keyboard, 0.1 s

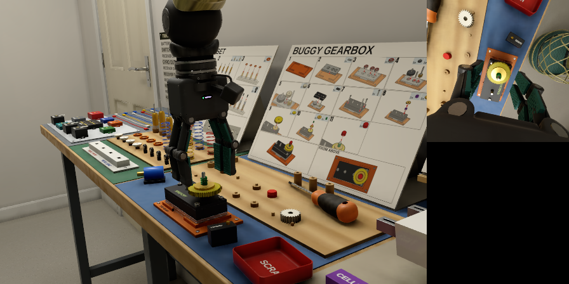R -28 204 664, 1 100 1, -87 1 -50, 66. Camera 291, -1 24 97, 100 6 0

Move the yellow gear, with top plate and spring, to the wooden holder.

> f6
